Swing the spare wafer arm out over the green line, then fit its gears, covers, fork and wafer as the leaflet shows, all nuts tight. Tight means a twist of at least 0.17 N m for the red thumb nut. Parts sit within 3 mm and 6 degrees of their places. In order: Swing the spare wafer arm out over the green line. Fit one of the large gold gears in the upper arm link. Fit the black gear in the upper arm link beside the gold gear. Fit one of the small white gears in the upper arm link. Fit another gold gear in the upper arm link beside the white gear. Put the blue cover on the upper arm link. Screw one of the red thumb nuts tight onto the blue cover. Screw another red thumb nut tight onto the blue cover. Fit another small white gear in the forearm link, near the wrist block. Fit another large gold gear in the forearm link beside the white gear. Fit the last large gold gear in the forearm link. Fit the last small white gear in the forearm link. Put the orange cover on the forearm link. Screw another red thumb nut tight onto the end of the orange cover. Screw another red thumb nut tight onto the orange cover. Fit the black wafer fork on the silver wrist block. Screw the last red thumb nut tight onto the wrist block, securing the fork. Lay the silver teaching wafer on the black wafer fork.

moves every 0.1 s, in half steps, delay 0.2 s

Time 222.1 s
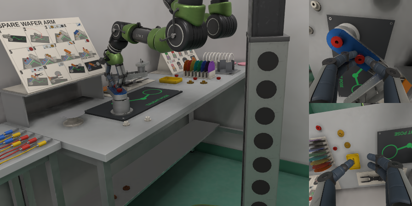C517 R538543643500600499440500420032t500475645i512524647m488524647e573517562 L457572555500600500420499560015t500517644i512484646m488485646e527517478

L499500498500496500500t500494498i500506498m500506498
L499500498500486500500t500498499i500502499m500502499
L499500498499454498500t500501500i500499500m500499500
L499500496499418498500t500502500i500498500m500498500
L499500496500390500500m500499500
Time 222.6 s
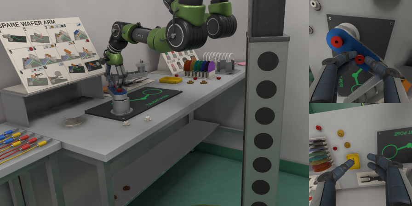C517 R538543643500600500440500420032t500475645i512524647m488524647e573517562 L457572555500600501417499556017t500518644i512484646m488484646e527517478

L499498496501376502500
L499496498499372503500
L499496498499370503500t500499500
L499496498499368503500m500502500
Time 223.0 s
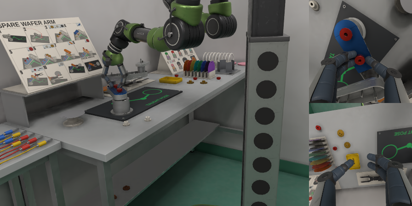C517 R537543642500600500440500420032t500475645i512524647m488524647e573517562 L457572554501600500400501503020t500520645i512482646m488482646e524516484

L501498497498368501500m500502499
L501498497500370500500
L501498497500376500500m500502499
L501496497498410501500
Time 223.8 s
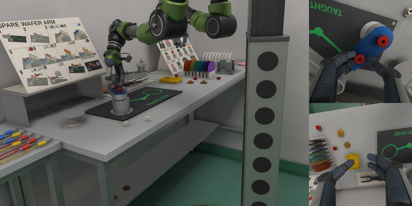C517 R537543643500600500440500420032t500475645i512524647m488524647e573517562 L457572554499600500460500409019t500519645i512482646m488483646e514509499

hold
Lt500498501i500499500m500498501
Lt500497501
Lt500497501
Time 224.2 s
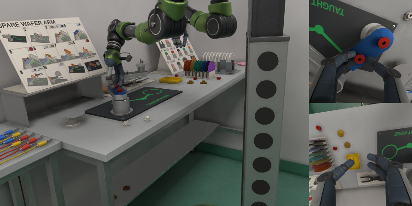C517 R538543643500600500440500420032t500475645i512524647m488524647e573517562 L457572554500600500461500408019t500518646i512481646m488481647e513509500

Lt500499499i500503499m500502499
Lt500495497i500506498m500506498
Lt500492496i500509497m500508497
L501498497500506500500t500491497
L501498497500540500500t500493498i500507499m500505499
L501498497502580499500t500495498i500505499m500503499
L502498499501610502500
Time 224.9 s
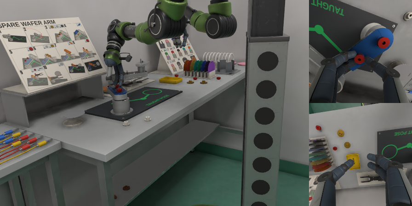C517 R538543643500600500440500420032t500475645i512524647m488524647e573517562 L457572554500600500460500408016t500516644i512482646m488484645e514509499

L502498499501626502500i500506498
L501498497501630502500t500493498i500507498m500504499
L501498497501632502500t500492497m500505499
L501496497501634502500t500491497i500507498
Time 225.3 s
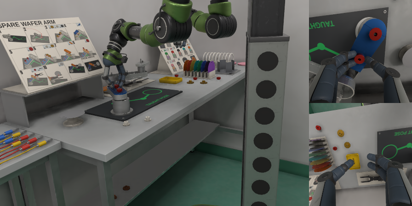C517 R538543642500600500440500420032t500475645i512524647m488524647e573517562 L457572555501600501417501445016t500517644i512483646m488484646e520513491

L501496497501634504500i500508498m500506499
L501498497501634504500m500506498
L501496497503626503500
L499496498503592503500
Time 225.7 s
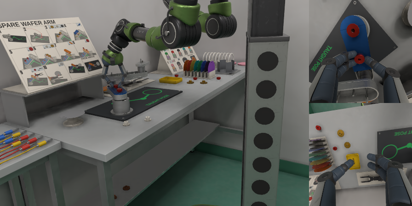C517 R538543643500600499440500420032t500475645i512524647m488524647e573517562 L457572555502600500401502514015t500516644i512483646m488484646e525516482

hold
L499496496503522503500
hold
L499498496
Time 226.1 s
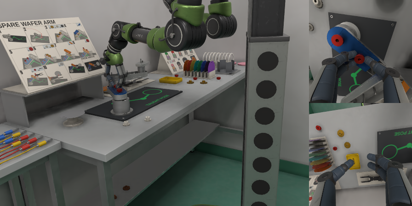C517 R538543643500600500440500420032t500475645i512524647m488524647e573517562 L457572555500600500419500558015t500516645i512483647m488484646e527517478

hold
L501498497
hold
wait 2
L501498497
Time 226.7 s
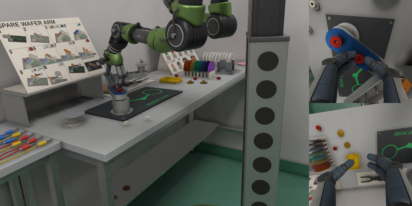C517 R538543643500600500440500420032t500475645i512524647m488524647e573517562 L457572555500600501420499560015t500516645i512483647m488484646e527517478

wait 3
Lt500492497i500508497
L500498496500496500500t500496499i500504499m500503499
L499496496500486500500t500501500i500499500m500499500
L498498494499454498500t500502500i500498500m500498500
L498498494499418498500i500498500m500498500
L500498496499390498500
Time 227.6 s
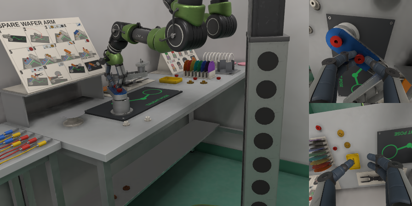C517 R538543643500600500440500420032t500475645i512524647m488524647e573517562 L457572555500600501418500557018t500518645i512482647m488483646e527517478

L501498497500376500500
L500498500499372503500
L499498498499370503500
L499496498499370503500
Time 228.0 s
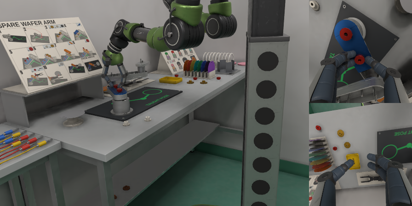C517 R537543642500600500440500420032t500475645i512524647m488524647e573517562 L457572554502600501400502503021t500519645i512481647m488481646e524516484

L501496497498370501500
L501496497498370501500
L503498497498376501500
L501498497498410501500
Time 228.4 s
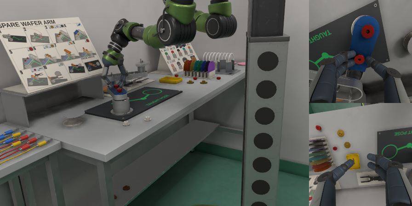C517 R538543643500600500440500420032t500475645i512524647m488524647e573517562 L457572554500600501422501437021t500519645i512481647m488481646e518512494

L500498496498448501500
hold
hold
hold
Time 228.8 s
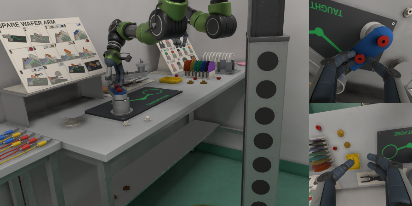C517 R537543643500600500440500420032t500475645i512524647m488524647e573517562 L457572554499600500459500409021t500519645i512480647m488481646e514509499

hold
Lt500498501i500505500m500503501
Lt500497501m500504501
Lt500496501i500501500m500505500
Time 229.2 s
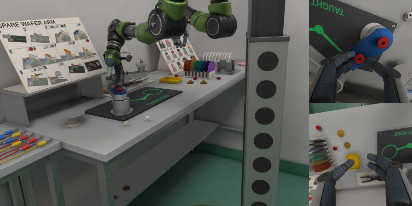C517 R538543643500600500440500420032t500475645i512524647m488524647e573517562 L457572554500600500461500408020t500518645i512481647m488482646e513509500

Lt500501500m500506499
Lt500497499i500504499m500503499
Lt500493497i500508498m500505498
L501498497500506500500t500491496i500509497m500506497
L501498497502540499500t500491497
L502498499502578499500t500492497m500506498
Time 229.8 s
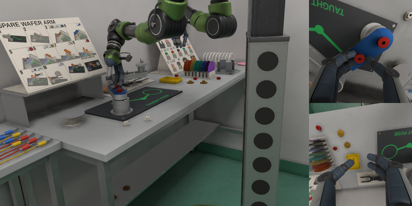C517 R538543643500600500440500420032t500475645i512524647m488524647e573517562 L457572554500600500461500408016t500517645i512482647m488485647e514509500

L500498500500610500500
L500498500501626502500
L500498500501632502500
L502498499501632502500t500491497i500509497m500507498
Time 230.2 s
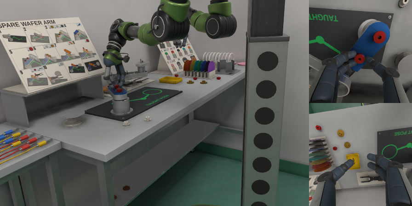C517 R537543642500600500440500420032t500475645i512524647m488524647e573517562 L457572555501600501428501431016t500517645i512482647m488485647e518512493

L501498497501632504500t500489496i500510497m500508497
L502498499501632504500
L501498497503632503500
L499496498503626503500
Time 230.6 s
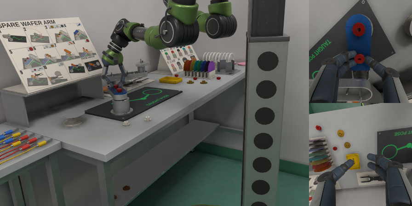C517 R538543643500600499440500420032t500475645i512524647m488524647e573517562 L457572555502600500400502496015t500517645i512483647m488485647e524516484

L499496498503592503500
hold
L497496499503522501500
hold
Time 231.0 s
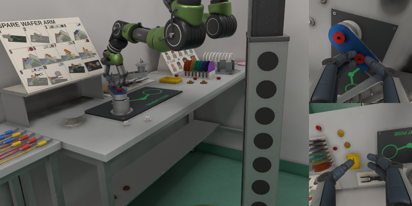C517 R538543643500600499440500420032t500475645i512524647m488524647e573517562 L457572555501600500417501555015t500516645i512483647m488485647e527517478

hold
hold
L501498497500500500500
hold
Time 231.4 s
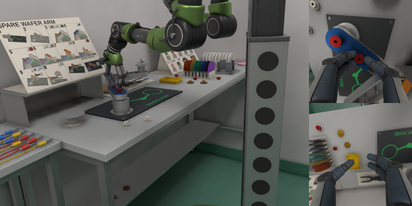C517 R538543643500600500440500420032t500475645i512524647m488524647e573517562 L457572555501600500420500560015t500516645i512482647m488484647e527517478

hold
hold
L501498497500500500500
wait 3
Lt500490496
L500498496500496500500t500495499i500505499m500504499
L500498496500484500500t500501500i500499500m500499500
L500498496500452500500t500502500i500498500m500498500
L500498496500416500500t500503500i500497500m500497500
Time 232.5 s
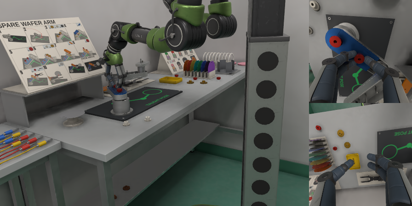C517 R538543643500600500440500420032t500475645i512524647m488524647e573517562 L457572555500600500420500560016t500517645i512482647m488484647e527517478

L500498496500390500500
L500498496500376500500
L501498497501372502500
L500496500501370502500
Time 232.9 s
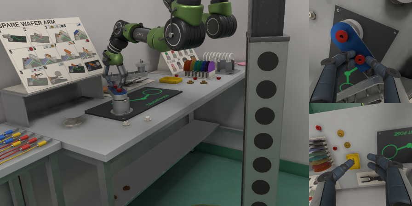C517 R537543642500600500440500420032t500475645i512524647m488524647e573517562 L457572555501600500402501520022t500520646i512479647m488481647e525516483

L499496498498370501500
L501496497498370501500
L501498497498370501500
L503498497498376501500t500501500i500501500
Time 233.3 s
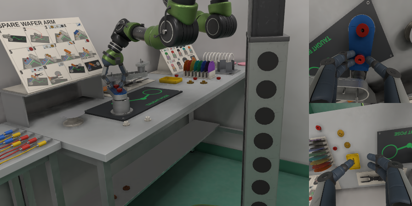C517 R538543643500600500440500420032t500475645i512524647m488524647e573517562 L457572555501600501412502452023t500520646i512479647m488481647e519513492

L501498497497408499500i500501499
hold
hold
hold
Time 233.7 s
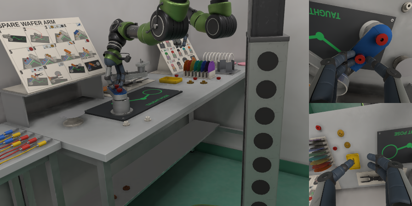C517 R537543643500600500440500420032t500475645i512524647m488524647e573517562 L457572555500600501456501410023t500521646i512480647m488481647e514509499

L503498497500498500500
hold
hold
Lt500495500i500504500m500505500
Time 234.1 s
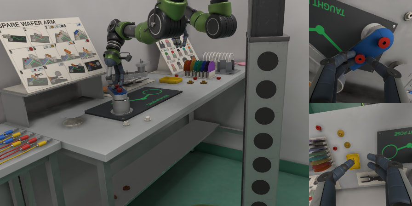C517 R538543642500600500440500420032t500475645i512524647m488524647e573517562 L457572554500600500461500408023t500521646i512480647m488481647e513509500

Li500505500m500506500
Lt500495500i500505500m500506500
Lt500500499i500505500m500501499
Lt500495498i500502499m500504498
Lt500491497i500505498m500507497
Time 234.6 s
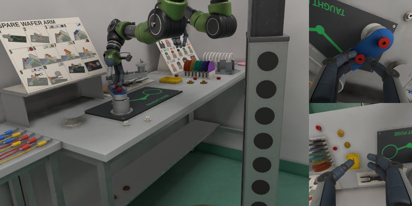C517 R538543643500600500440500420032t500475645i512524647m488524647e573517562 L457572555500600500461500408018t500519646i512484647m488484647e513509500

L501498497500506500500t500489496i500506497m500509497
L501498497500540500500t500491497i500505498m500507498
L501498497500580500500t500492497
L501498497500610500500
L501498497501626502500i500506498
